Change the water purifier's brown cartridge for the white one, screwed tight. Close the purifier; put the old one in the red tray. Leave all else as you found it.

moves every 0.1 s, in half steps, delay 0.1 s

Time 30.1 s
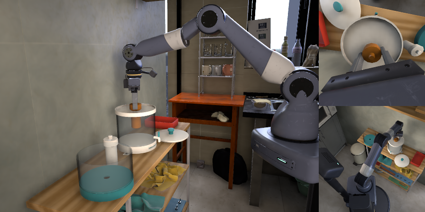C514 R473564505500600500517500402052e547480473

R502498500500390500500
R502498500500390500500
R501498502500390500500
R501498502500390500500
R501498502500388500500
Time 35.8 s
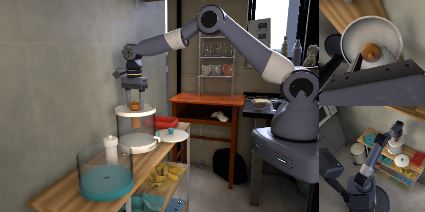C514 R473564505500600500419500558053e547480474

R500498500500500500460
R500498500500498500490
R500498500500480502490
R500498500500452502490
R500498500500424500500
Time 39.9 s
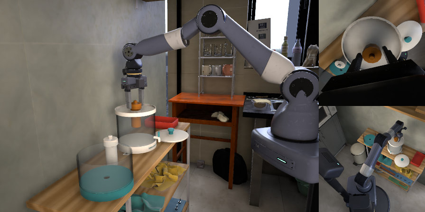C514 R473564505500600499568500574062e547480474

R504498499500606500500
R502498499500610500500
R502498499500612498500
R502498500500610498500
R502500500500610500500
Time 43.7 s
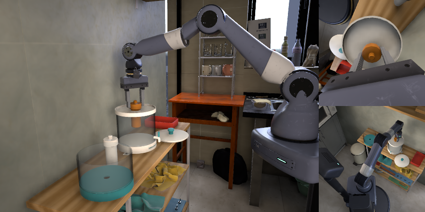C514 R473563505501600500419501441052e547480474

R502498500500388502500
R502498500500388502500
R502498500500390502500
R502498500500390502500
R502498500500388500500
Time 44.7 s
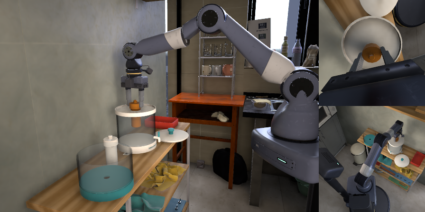C514 R473563505500600500591500458052e547479473

R501496502500390500500
R501496502500396500500
R501496502500410500500
R501496502500440500500
R502492500500472500500
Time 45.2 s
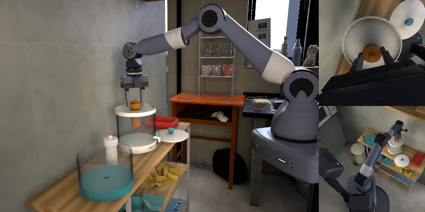C514 R473563505500600500584500555052e547479474

hold
hold
hold
R502476500
R502452500
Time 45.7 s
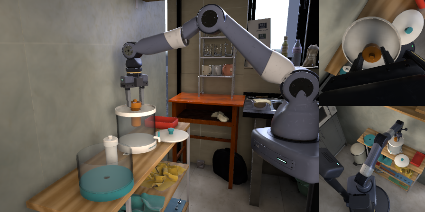C514 R473562505501600500580500560052e548479473

R502424500
R502406500
R501388502502504500500
R506386510502510500500
R518400534500514500500
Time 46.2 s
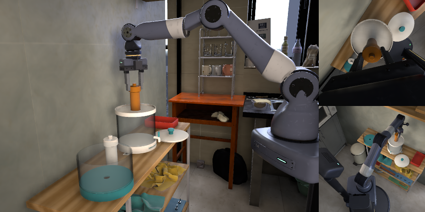C514 R473539505500600500581500558052e551475472

R530422561500518500500
R539464584500518500500
R546502596500516500500
R549528599500514500500
R550538597500514500500
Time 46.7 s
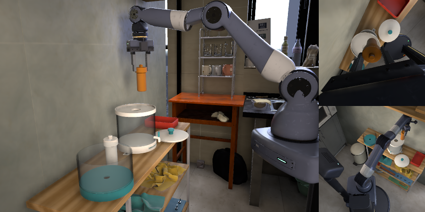C514 R481527523500600500589500546052e554476480

R548544597500514500500
R547544599500512500500
R546542596502512500500
R546542594502512500500
R547546592502512500500
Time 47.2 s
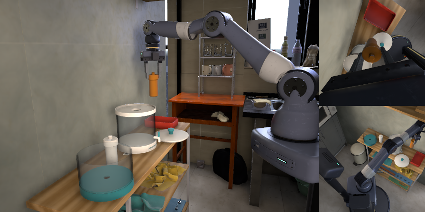C514 R494539549500600500594500535052e557483494

R545554592500514500500
R538568580500514500500
R531582564500514500500
R521590538502514500500
R512590519502512500500
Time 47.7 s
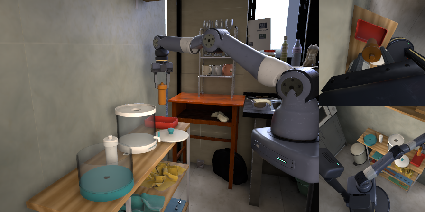C514 R505558573500600499598500521052e560499509

R505570505
R504546501500502500500
R503520497
R500504498
hold
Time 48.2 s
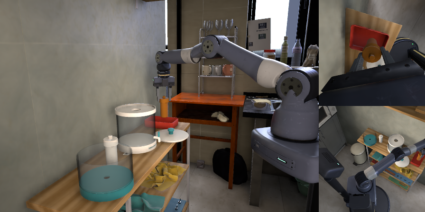C514 R506573575500600500598500517052e559502511

hold
hold
hold
R501496496
hold
R501496496
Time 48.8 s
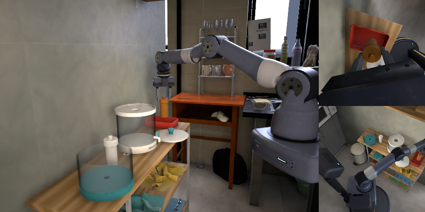C514 R505573575500600500598500517052e559502511

hold
hold
R500518498
R502538499
R503548497
R502542499
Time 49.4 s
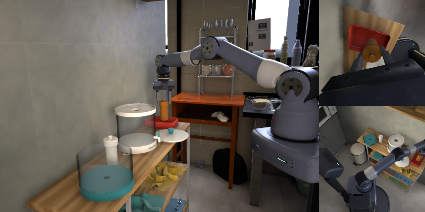C514 R505578574500600500598500517052e559503511

R500534498
R500522498
R500508498
hold
R502500499
hold
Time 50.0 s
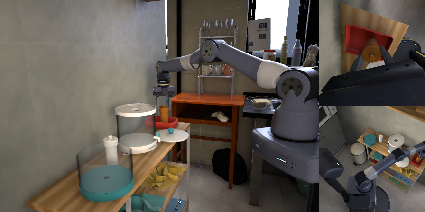C514 R505585574500600500598500517052e558506512

R502502499500502500516
hold
hold
hold
R500494498
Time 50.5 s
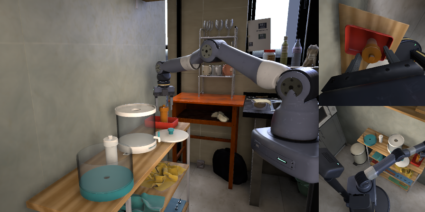C514 R505586574500600500599500517068e558506512

R500474498
R500450498500498500500
R498420493502494500500
R494400482500490500500
R483400454500484500500
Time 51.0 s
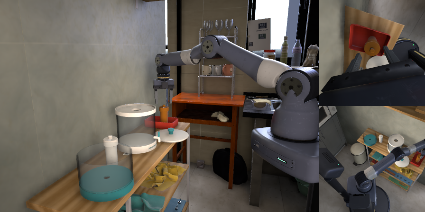C514 R505573574500600500598500519068e559502510

R470422424500480500500
R457452400500482500500
R454480389500484500500
R451494382498484500500
R451496382500484500500
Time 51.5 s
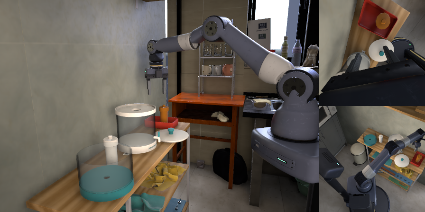C514 R495559550500600500594500535068e557485497

R452500387500486500500
R451498384500486500500
R453498385498484500500
R453498385498484500500
R451500384500486502500
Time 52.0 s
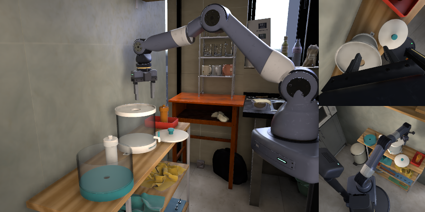C514 R481559519501600500587499548068e553478481

R451500384500486502500
R452498387500484500500
R451498384500484500500
R451498384498486500500
R453500385498486500500
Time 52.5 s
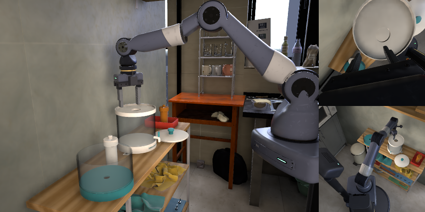C514 R466559485500600500579499561068e545479464

R452504387500484502500
R454510389500484502500
R463536408500484500500
R473562435500484500500
R487564468498488501500
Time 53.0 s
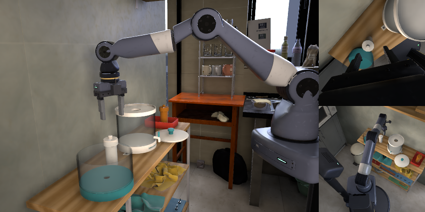C514 R455567459501600501569499572068e536488452

R497548489498494501500
R502524500
hold
R502500500
hold
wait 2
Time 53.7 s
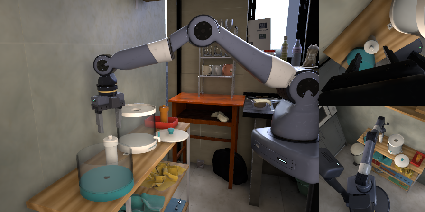C514 R454574458500600500567500574068e535491452

R503498503
hold
hold
hold
R500514500500490500500
R500532502500482500500
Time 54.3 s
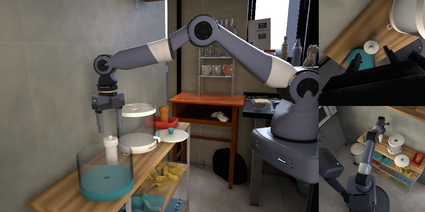C514 R454574458500600500567500575068e535490452

R500542500500484500500
R500542500500488500500
R500538500500492500500
R502530500
R502516500
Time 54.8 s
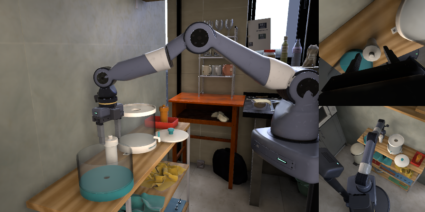C514 R454585458501600500557500582068e532496452

hold
hold
R502498500
R502498500500500502460
R502498500500500502460
R502498500500500500460
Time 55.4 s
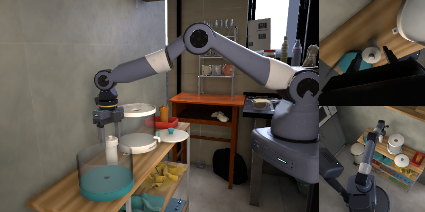C514 R454586458500600500557500582061e532496452

R502500500500500500460
R502500500500500500490
R502500500500500500490
R502496500500500500490
R502480500
R502456500
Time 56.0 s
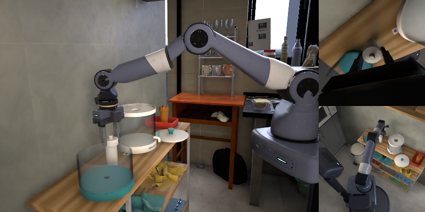C514 R454586458500600500557500582052e532496452

R501426502
R503402505
R507392514
R511388523
R516392535
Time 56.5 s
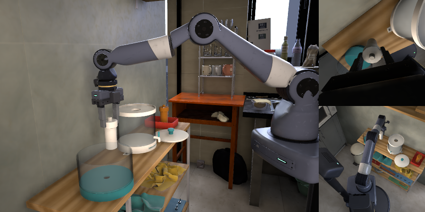C514 R454563460500600500557500582052e537486453

R519396546
R526404558
R530410569
R534424579
R538432588
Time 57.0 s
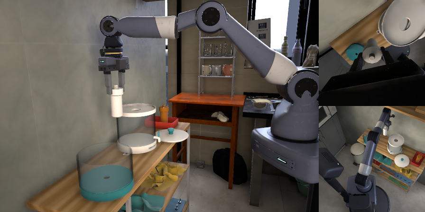C514 R461538475500600500557500582052e544478460

R540442593
R542456595
R540494593
R537528584502502500500
R524552551
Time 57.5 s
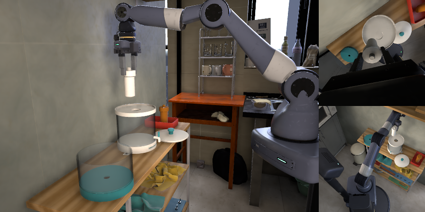C514 R470528498500600499557501582052e549475469

R512562519
R503552503
R502536500
R502514499
hold
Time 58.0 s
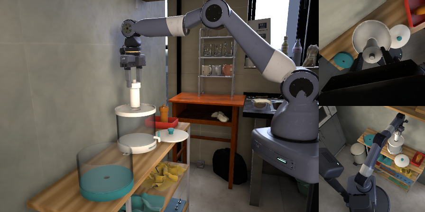C514 R473542505500600500558500581052e550475472

R502496499
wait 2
R502500499
R504502499
R504504499
R502506499
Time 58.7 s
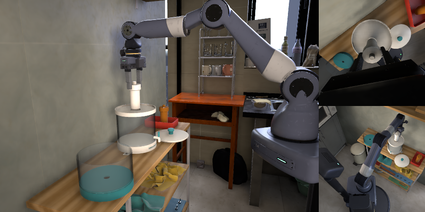C514 R473543505500600500558500581052e551475472

R502510499
R502510499
R502508500
R502508500
hold
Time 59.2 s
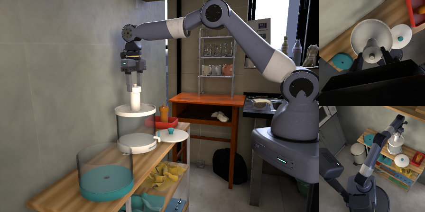C514 R473546505500600500558500581052e550475472

hold
hold
R502516499
R502534499
R502550500
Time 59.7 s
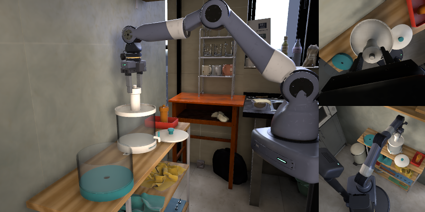C514 R473548505500600500558500581052e550476472

R502552500
R502548500
R502536499
R502524499
R502516500500506500500
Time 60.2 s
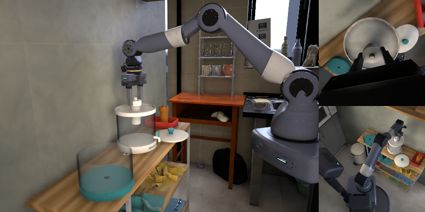C514 R473561505500600500558500581052e548479473

R502508500500536500500
R502502500500568500500
R502502500500592500500
R502502500500606500500
R502502500500612500500
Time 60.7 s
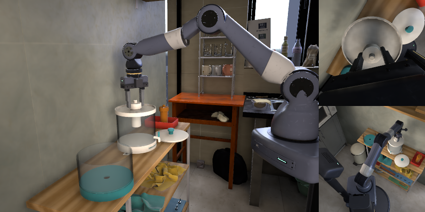C514 R473563505500600500592500540052e547479473

R502502500500612500500
R502502500500610500500
R502502500500612500500
R502502500500614500500
R502502500500614500500
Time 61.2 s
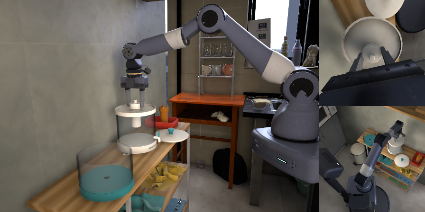C514 R473563505500600500581500442052e547479473

R502502500500612500500
R502502500500614500500
R500502500498614500500
R500502500498614500500
R500502500500612500500
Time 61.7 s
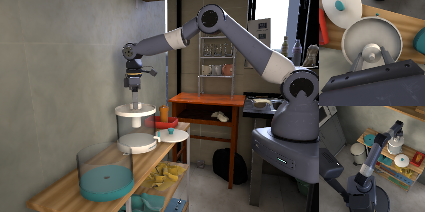C514 R473564505500600500501500400052e547479473

R501502502500612500500
R501502502500612500500
R501502502500612500500
R501502502500612500500
R501502502500614500500
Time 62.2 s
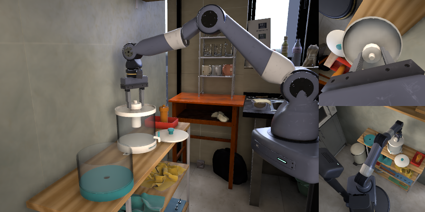C514 R473564505500600500410500457052e547480474

R501502502500612500500
R501502502500612500500
R501502502500614500500
R501502502500612500500
R501502502500612500500
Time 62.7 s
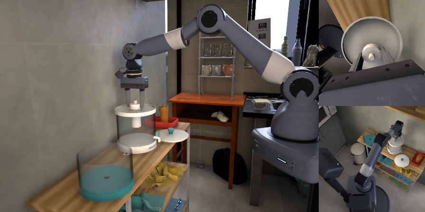C514 R473564505500600500412500547052e547480474

R501502502500612500500
R501502502500602500500
R502502500500590500500
R502502500500554500500
R502502500500522500500
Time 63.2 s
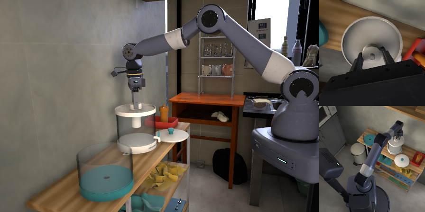C514 R473564505500600500487500599052e547479474

hold
hold
R502498500
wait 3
R502498500500500500515
R502498500500500500511
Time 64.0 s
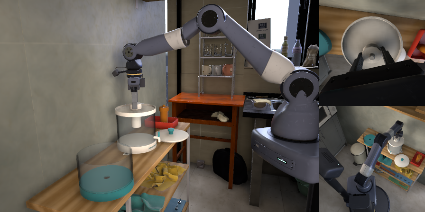C514 R473564505500600500497500600052e547479473

hold
hold
R502500499500498500500
R502500499500476500500
R502502500500446500500
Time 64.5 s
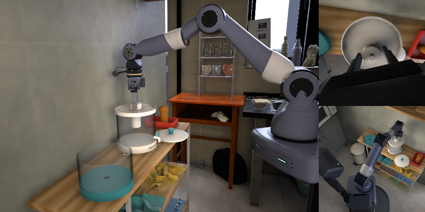C514 R473564505500600500490500599063e547479474

R502502500500418500500
R502500500500400500500
R502498499500392500500
R502498499500390500500
R502498499500388500500
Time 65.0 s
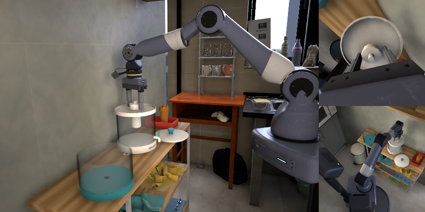C514 R473565505500600500421500562063e547480474

R502498500500390500500
R502498500500390502500
R502498500500390502500
R502498499500388500500
R502498499500388500500
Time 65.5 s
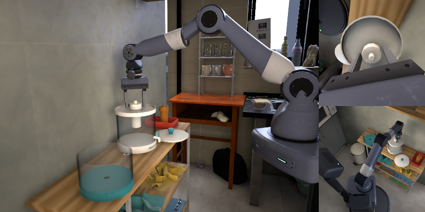C514 R473564505500600500407500464063e547480474

R502498500500388500500
R502498500500388500500
R502498500500390500500
R502498499500390500500
R502498499500388500500
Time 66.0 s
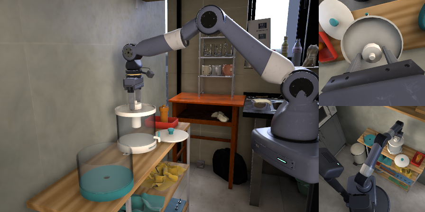C514 R473564505500600500494500400063e547480474

R502498499500388502500
R502498500500390502500
R502498500502390500500
R502498500502388500500
R502498499500390500500
